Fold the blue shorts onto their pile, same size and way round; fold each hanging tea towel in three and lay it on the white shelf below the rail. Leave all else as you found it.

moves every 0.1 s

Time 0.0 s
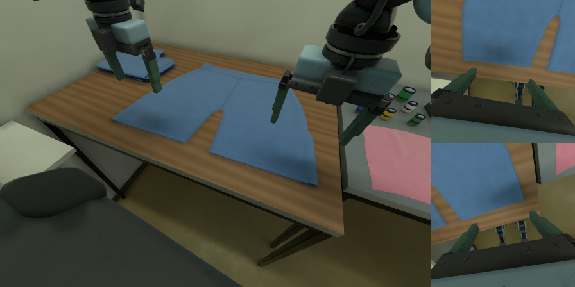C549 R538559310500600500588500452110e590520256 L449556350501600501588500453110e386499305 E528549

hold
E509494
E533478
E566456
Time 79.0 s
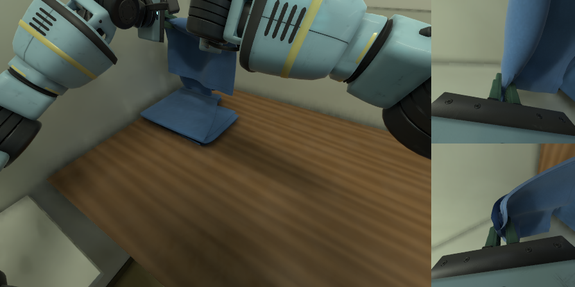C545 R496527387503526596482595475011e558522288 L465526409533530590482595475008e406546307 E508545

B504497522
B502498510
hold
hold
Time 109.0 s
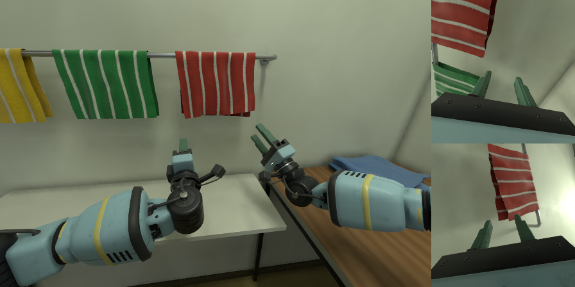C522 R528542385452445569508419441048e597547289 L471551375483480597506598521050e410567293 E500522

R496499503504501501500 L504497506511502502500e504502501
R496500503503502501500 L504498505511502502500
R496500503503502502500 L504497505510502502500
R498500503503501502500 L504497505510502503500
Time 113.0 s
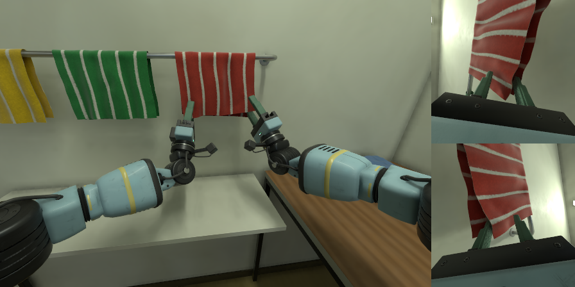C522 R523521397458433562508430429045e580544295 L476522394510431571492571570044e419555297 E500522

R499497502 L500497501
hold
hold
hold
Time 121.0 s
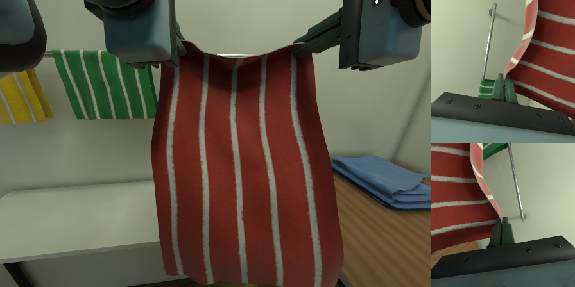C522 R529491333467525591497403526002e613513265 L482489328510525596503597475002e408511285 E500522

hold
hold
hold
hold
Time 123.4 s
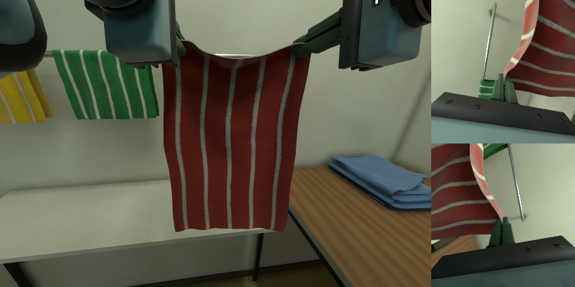C522 R529491333467525591497403526002e613512265 L482489329510525596503597475002e408511285 E500522

hold
hold
hold
hold
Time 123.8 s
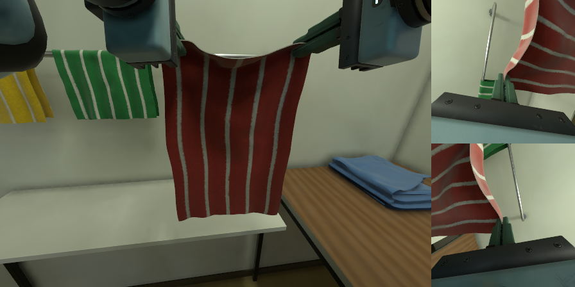C522 R529491333467525591497403526002e613512265 L482489329510525596503597475002e408511285 E500522

hold
hold
hold
hold
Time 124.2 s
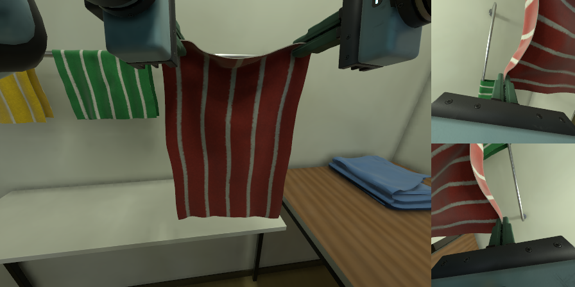C522 R529491333467525591497403526002e613512265 L482489329510525596503597475002e408511285 E500522

hold
hold
hold
hold
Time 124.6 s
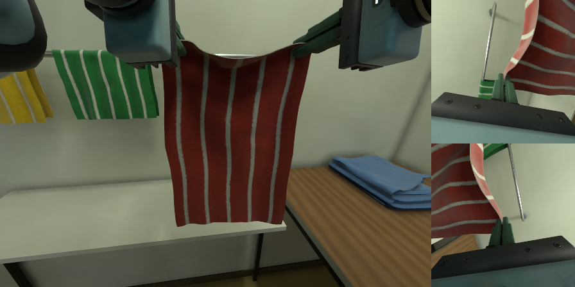C522 R529491333467525591497403526002e613512265 L482489329510525596503597475002e408511285 E500522

hold
hold
hold
hold
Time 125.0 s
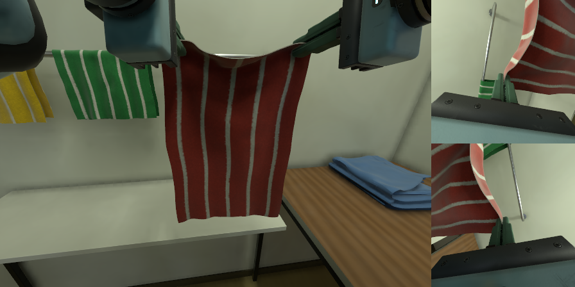C522 R529491333467525591497403526002e613512265 L482489329510525596503597475002e408511285 E500522

hold
hold
hold
hold
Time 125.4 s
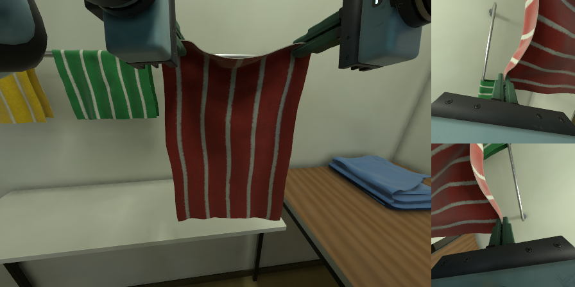C522 R529491333467525591497403526002e613512265 L482489329510525596503597475002e408511285 E500522

hold
hold
hold
hold
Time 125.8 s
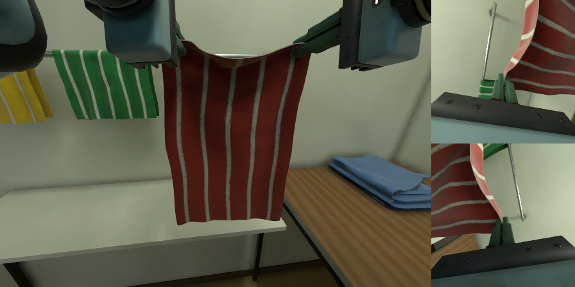C522 R529491333467525591497403526002e613512265 L482489329510525596503597475002e408511285 E500522

hold
hold
hold
hold
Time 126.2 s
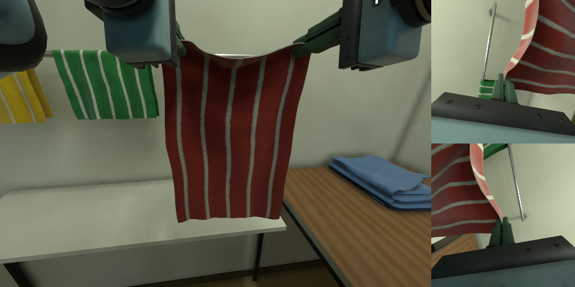C522 R529491333467525591497403526002e613512265 L482489329510525596503597475002e408511285 E500522

hold
hold
hold
hold
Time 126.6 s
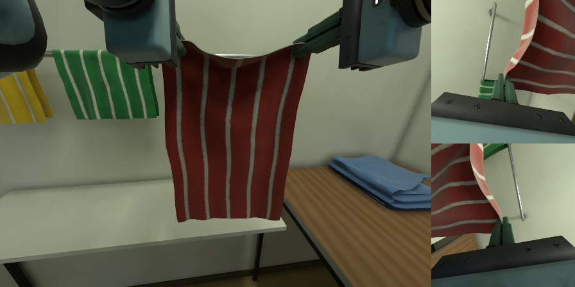C522 R529491333467525591497403526002e613512265 L482489329510525596503597475002e408511285 E500522

hold
hold
hold
R500500501 L500500502
R500501503e497505506 L500501504
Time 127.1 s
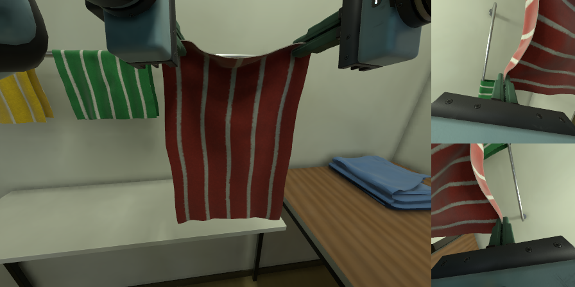C522 R529491333467525591497403526002e613512265 L482489329510525596503597475002e408511285 E500522

R499502507e497508509 L499503506
R499503511e496509510 L499504509
R498504513e495511512 L498504513
R498505515e494512513 L498505516
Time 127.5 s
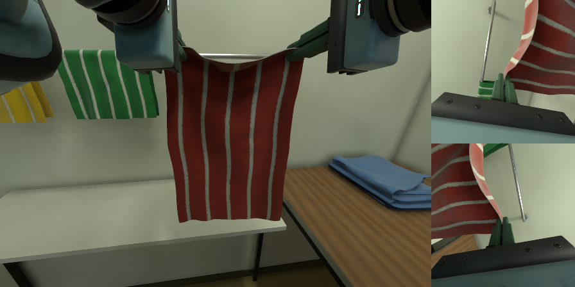C522 R528493338467525591497403526002e611516270 L481490334510525596503597475002e408513286 E500522

R498505518e494511512 L498506518
R498507520e495508509 L497507520
R498507523e495505507 L497507522
R498507524 L497508523
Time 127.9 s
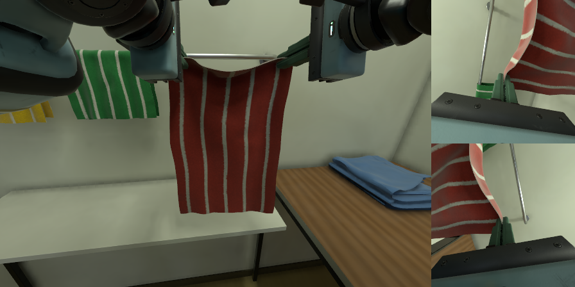C522 R527495348467526591497403526002e609520274 L480493343510525596503597474002e407516287 E500522

R497508526 L496509526
R497508527 L496509527
R497508528 L496509528
R497509529 L497509528
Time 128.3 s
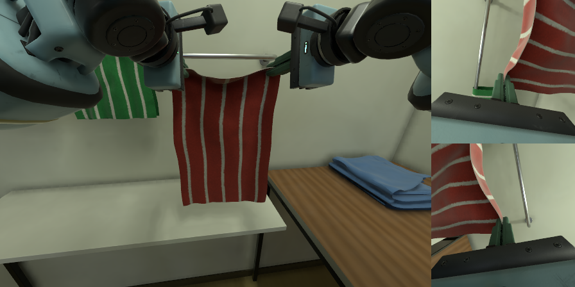C522 R526499358467526591497404526002e605523278 L478497353510525596502597474002e407521289 E500522

R497509530 L497510529
R497509530 L497510530
R497509530e489504508 L496511530
R497509530e487501508 L496510529
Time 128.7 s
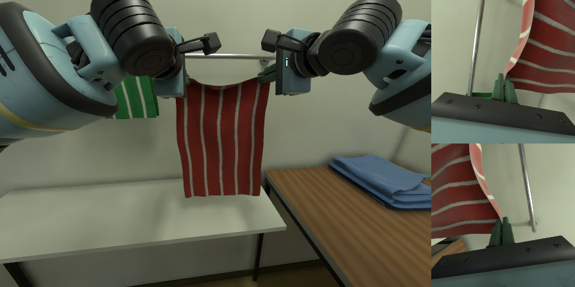C522 R525503373467526591497404526002e599525283 L477502368510525596502597474002e408525291 E500522

R497508529 L497510529
R497508529 L497510529
R497509528 L496509528e506504503
R497509527 L496509527e507503503
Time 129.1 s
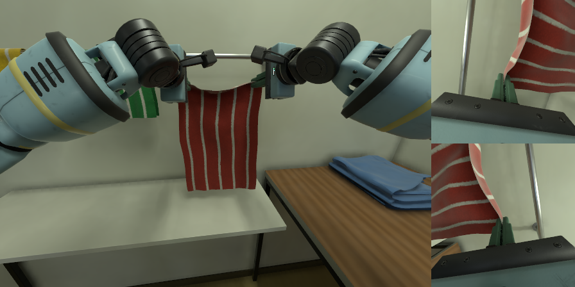C522 R523507386467526591497404526002e592526287 L475506381510525596502597474002e411528293 E500522

R498508526 L497508525e508503503
R498507525 L497509524
R498507523 L497508522
R498506520 L498507520
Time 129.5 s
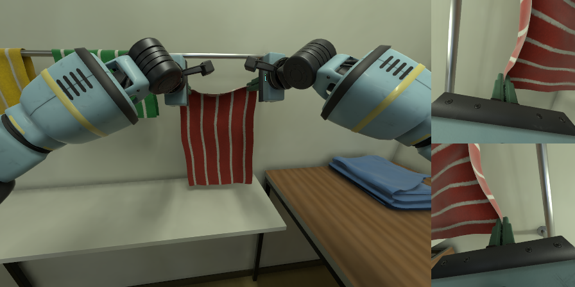C522 R522510396467526591497404526002e585528290 L474509392510525596502597474002e415530294 E500522

R498505518 L498506518
R498504516 L498505516
R499505513 L498504513
R499504511 L499504510
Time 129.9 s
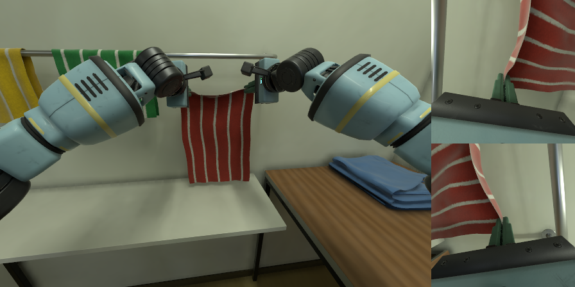C522 R522513403467526591496403526002e578529293 L473512398510525596502597474002e419531295 E500522

R500502508 L500503507
R499501504 L499501505
hold
hold
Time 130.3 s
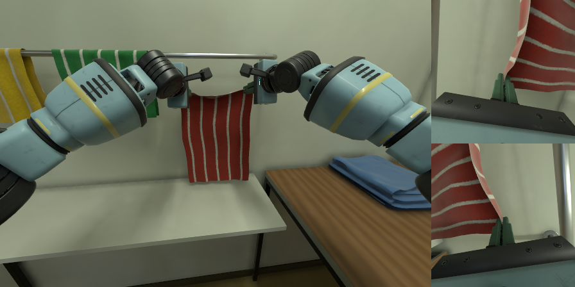C522 R521513405467526591497403526002e576529293 L473512400510525596503597475002e420531295 E500522

hold
hold
hold
R500502499 L500502498
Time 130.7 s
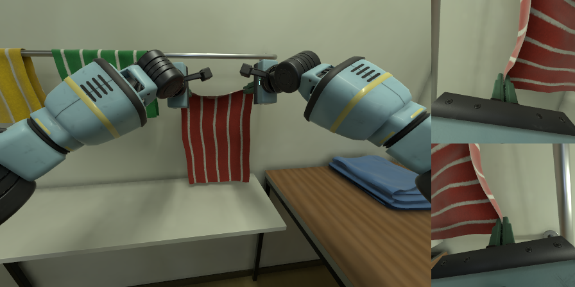C522 R521513405467526591497403526002e576529293 L473512400510525596503597475002e420531295 E500522

R501505497 L501505496
R501508494 L501509494
R501510491 L501511492
R501512489 L501512490
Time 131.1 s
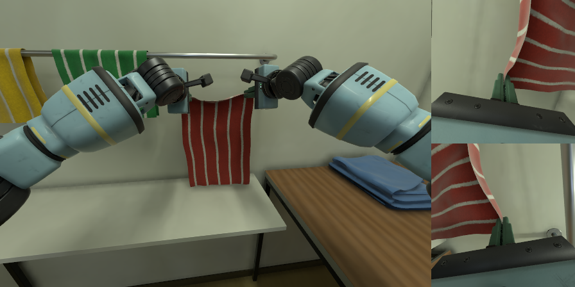C522 R522517402467525591497403526002e580531293 L473516397510525596503597475002e417533295 E500522

R501513489 L501513488
R501513488e517505495 L501512487
R501512487 L501513487
R502512485 L502513485
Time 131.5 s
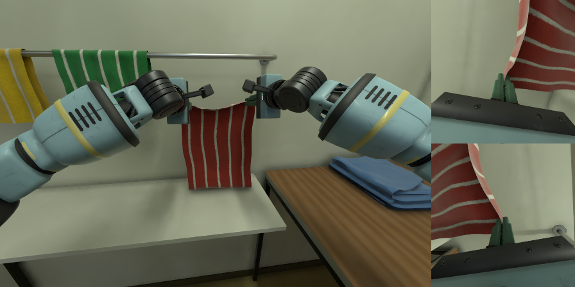C522 R522522396467525591497403526002e587534291 L474522391510525596503597475002e412537295 E500522

R502514484 L502513484
R502514484 L502513484e490505498
R502514484 L502514484e489504497
R502515484 L502515484499500500500
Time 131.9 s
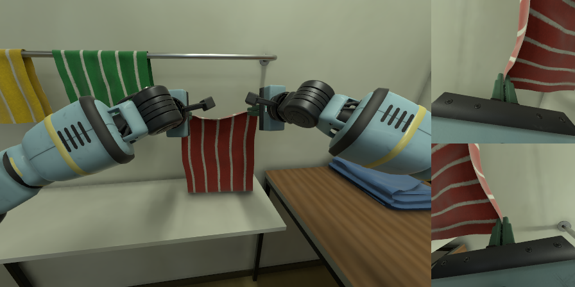C522 R523529389467525591497403526002e594538289 L475528384510525596503597475002e407541294 E500522

R502517484 L502516484
R502518484499500500500 L502518483
R501519483498500500500 L502519483498500500500
R502519483498500500500 L501520483
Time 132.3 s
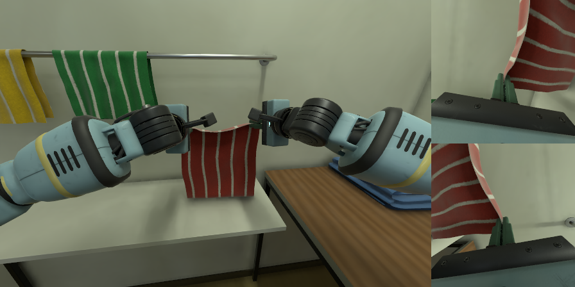C522 R524537381467527591497404527002e600543286 L475536377510527596503596473002e404545293 E500522

R502520483498500500500 L502519483498500499500
R501519484498500500500 L503519484498500499500
R502518485 L502517485498500500500
R501516487498500500500 L501516487498500500500
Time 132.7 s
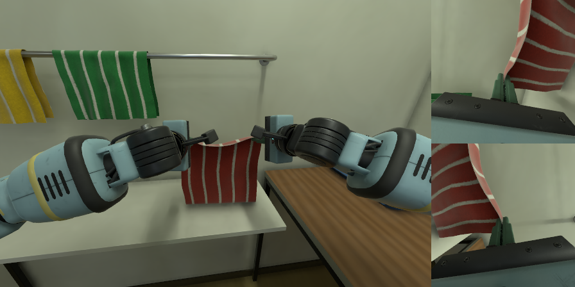C522 R525545374467528590497404529002e605547284 L476544370510529595503596471002e401549292 E500522

R501513490 L501513489
R501509493 L501509492499500500500
R501506495499500499500 L501506495
hold
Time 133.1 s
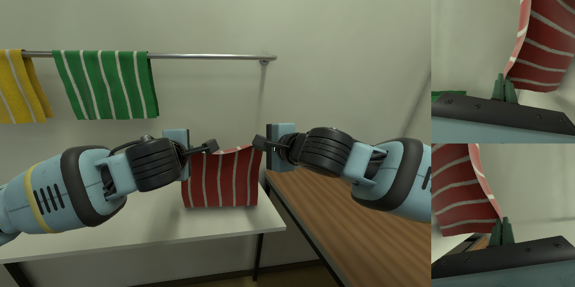C522 R525549371468530590496405531002e607549282 L477548366511530595503595470002e400551292 E500522

L500501500
hold
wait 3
R500501500
hold
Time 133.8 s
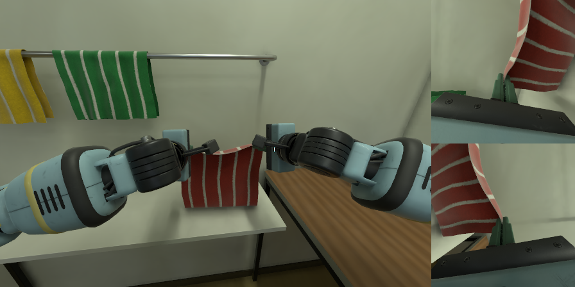C522 R525549371468530590496405531002e607549282 L477548366511530595503595469002e400552292 E500522

hold
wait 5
R500503500 L500503500499500500500
R500506500499500500500 L500506501
R500511501e501501500 L499510502499500500500e498501499
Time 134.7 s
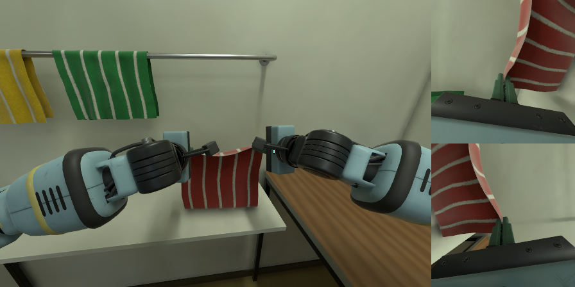C522 R525550371468531589496405531002e607550282 L477550367511531595503595469002e400552292 E500522

R500514502498500500500 L499512503498500500500
R499515502 L499513503498500500500
R499515502498499500500 L500514504498500500500
R500514504498500500500 L499514506
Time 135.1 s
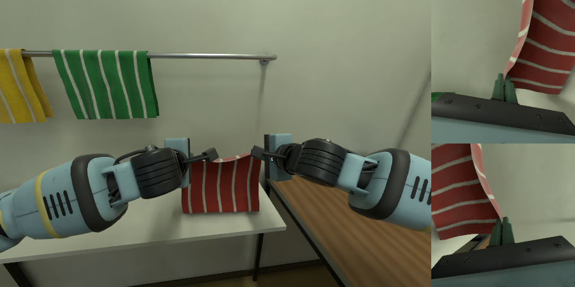C522 R525557372467533588496406534002e607552282 L476555368510533594503594466002e400553292 E500522

R500513506 L499512507499500500500
R498512509499500500500 L499512510498500499500
R498512512 L499512512
R499512515499500500500 L499512514
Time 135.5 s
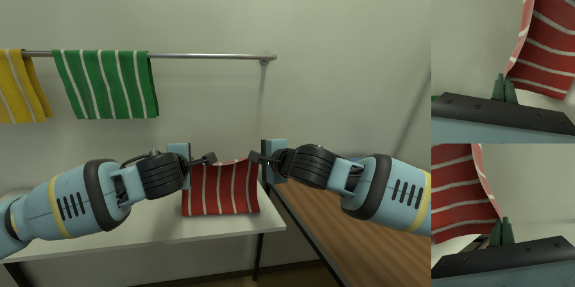C522 R525562377467534588496406535002e605554284 L476561373511535593504593464002e401556292 E500522

R498512517499500500500 L498512516
R498510518499500500500 L498511517499500500500
R498510518 L498511517
R499510517499500500500 L498510517499500500500
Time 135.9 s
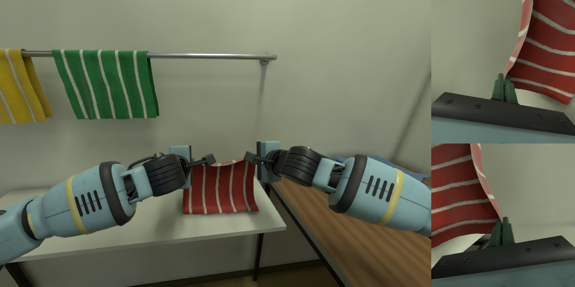C522 R524566384467535588496407536002e601556286 L475565380511536593504593464002e403559292 E500522

R498510516 L498510516499500500500
R498508516499500500500 L498509516499500500500
R498509517 L498509517499500500500e507499503
R498508518498500499500 L498509518499500500500
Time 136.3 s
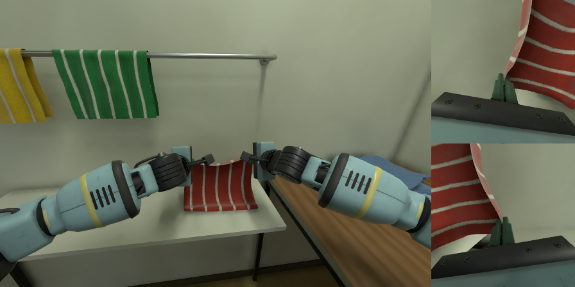C522 R523571392467537587496408538002e596557289 L474569388510537592504592462002e406559293 E500522

R498509519 L498508519498500500500
R498507519499500500500e485495507 L498508519
R498508519499501500500 L497508519499500500500
R498507519499501500500 L498508518499500500500
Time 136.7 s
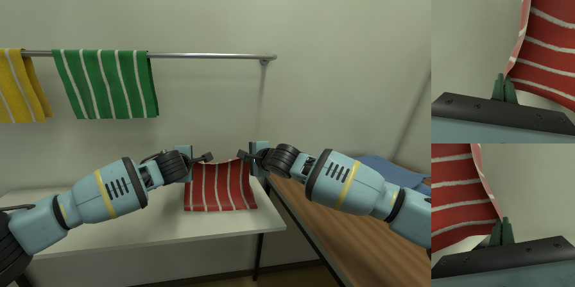C522 R522574401468539586495408540002e589555292 L473573397511539591504592460002e410559295 E500522

R498508518498500500500 L498507517498500499500
R498506515 L499506515
R498504512499500500500 L498504512
R499503509 L499504508499500500500
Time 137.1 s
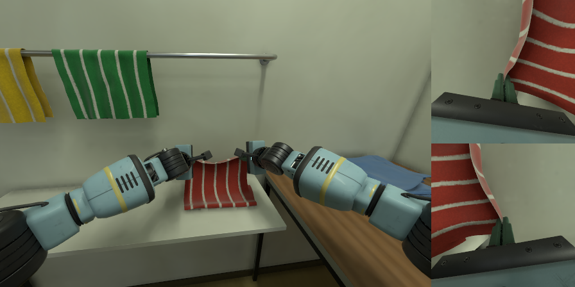C522 R521577407468541585495409542002e581555295 L473575403511541591505591458002e415560296 E500522

R500502506 L499502505
L500500503
L500500501
hold
hold
